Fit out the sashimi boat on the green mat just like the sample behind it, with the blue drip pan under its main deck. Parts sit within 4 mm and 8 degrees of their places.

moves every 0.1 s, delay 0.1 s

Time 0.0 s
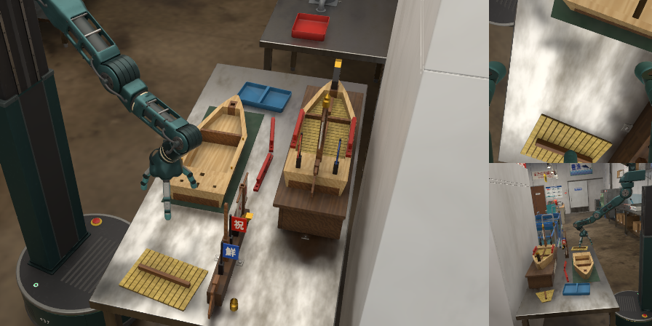C539 R452796568500600500590500457148t500416653i573542653m427542653e420715599

hold
R502501502500497499500t500506500i495497500m505497500
R504504504501493498500t500512500i490494500m510494500
R506507508502487496500t500511500i490494500m510494500
R508508512504482494500t500509500i491495500m509495500
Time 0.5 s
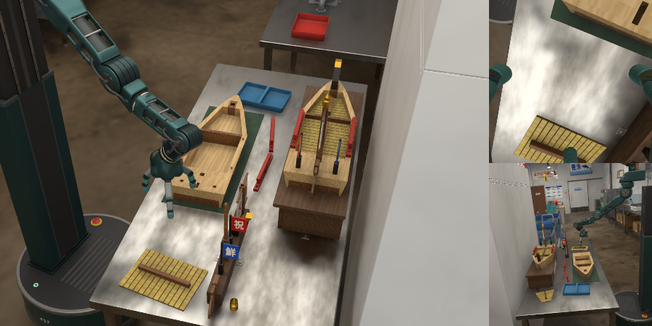C539 R453798569503600502594498467131t500426653i564537653m436537653e419716600

R509507517505478493500t500506500i491495500m509495500
R509506520504475492500t500505500i491495500m509495500
R508504523504473492500t500505500i491495500m509495500
R506502525504472492500t500507500i491495500m509495500
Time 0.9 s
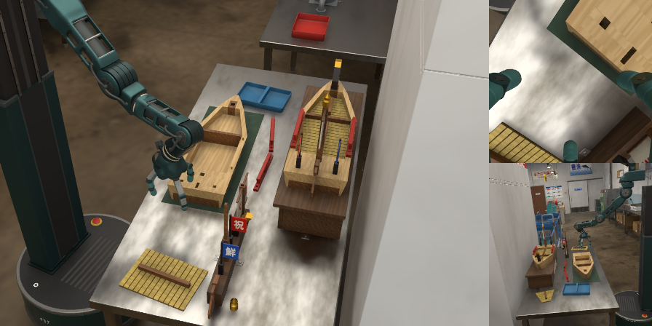C539 R457800577511599510599490496113t500433653i555532653m445532653e416723606

R505499527504472491500t500508500i491495500m510495500
R503497529504473491500t500508500i490494500m510494500
R502493530503473491500t500508500i490494500m510494500
R500490532503472490500t500508500i490494500m510494500
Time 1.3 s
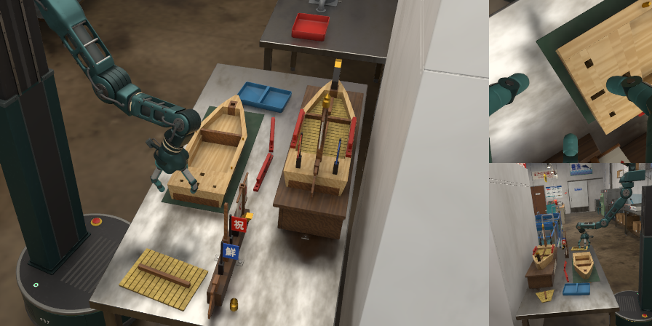C539 R458799590517596523589475539087t500443653i543525653m458524653e407735618

R499488534503472491500t500508500i490494500m510494500
R498487535503473491500t500508500i489494500m511494500
R497485536503473491500t500511500i494497500m506497500
R496484537503472491500t500512500i495497500m505497500
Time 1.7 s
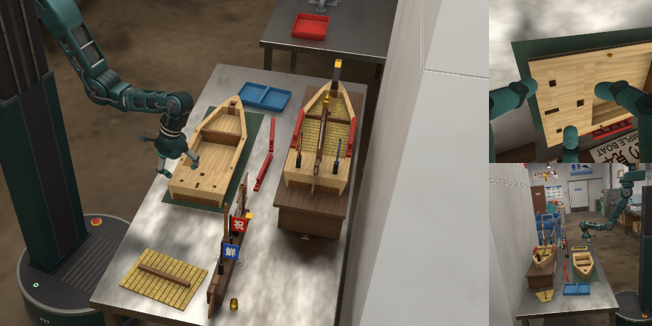C539 R457793606518592534562463569062t500454653i531518653m469518653e399742626

R496482538503472492500t500513500i496498500m503498500
R496482538503472492500t500504499i494496498m506496498
R496482538503472492500t500513496i481489493m519489493
R495482538503472492500t500502499i498499499m502499499
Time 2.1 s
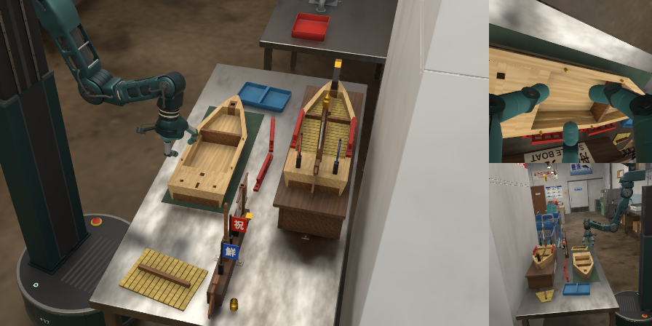C539 R455785622512589544524454586043t500466652i523514651m477514651e392746633

R495482537503473491500t500510498i492495497m508495497
R495481537503473491500t500498502i509505503m491505503
R494482535503474492500
R495484532503477493500
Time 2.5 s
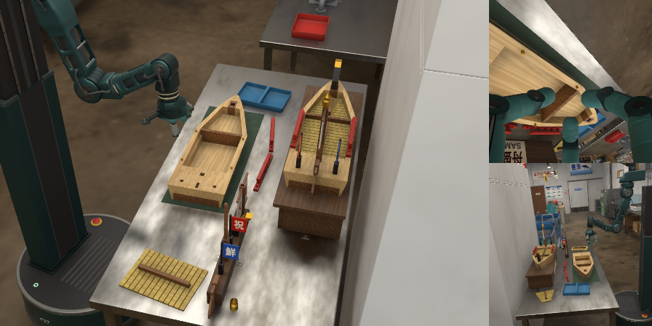C539 R452777638504586550483451585040t500470652i524514651m476514651e388748637

R496488526502481494500i504502501m496502501
R497491519501486496500
R499494511501492498500
R500497504501497499500
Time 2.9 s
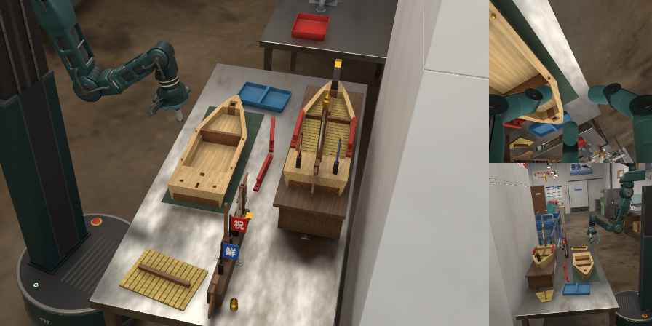C539 R450773647498585552462451579046t500468653i527516652m473516652e388748639

hold
hold
hold
B504500496
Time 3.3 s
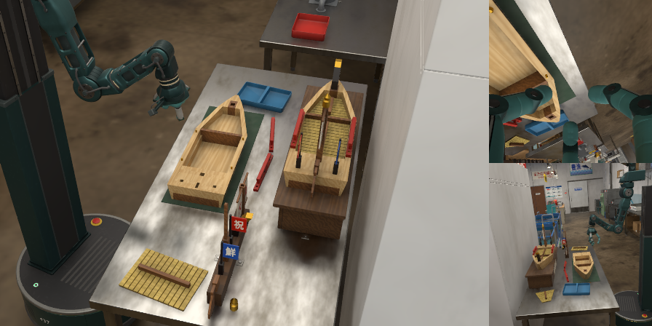C539 R450773647499585553462451578047t500468653i527516652m473516652e388748639

B514500487
R501501500 B527499473
R503502498 B540499460
B551498451
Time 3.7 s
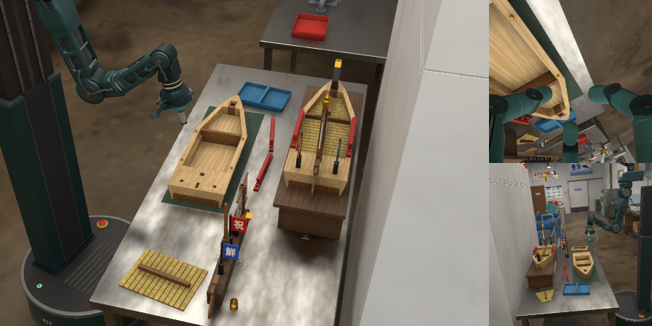C539 R456773639502585552466451580047t500468653i527516652m473516652e392748635

R504502495 B558497444
B562497439
B563496440
B560497442
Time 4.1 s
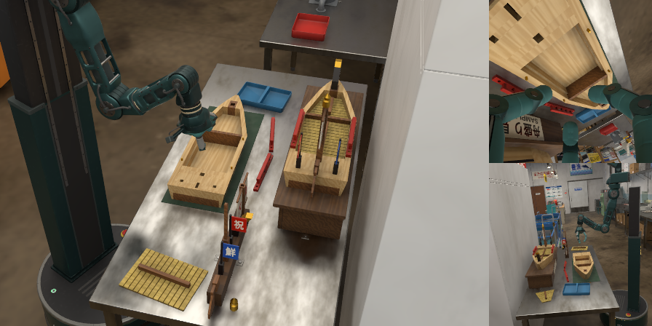C539 R477773602512585551482451585047t500468653i527516652m473516652e414748610

B553497449
B545498457
B534499467
R498498503 B521499481
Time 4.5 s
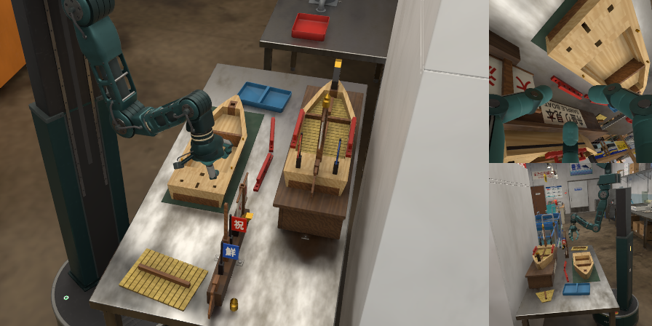C539 R487774575518585550494450587047t500468653i527516652m473516652e425748592

R498498504 B508499491
B504499489
B506499476
B512499459
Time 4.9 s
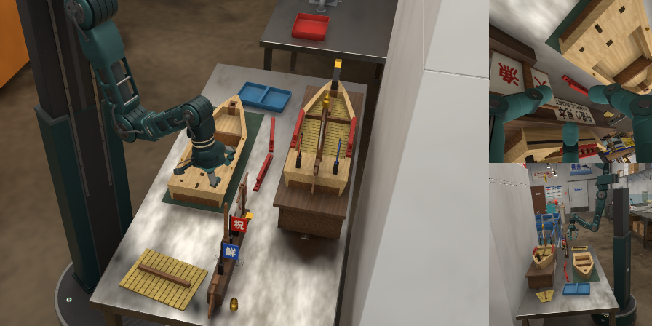C539 R486773570521585548497451587047t500468653i527516652m473516652e426748588

B517499445
R502502495 B521498436
R500501496 B523498431
B524498430
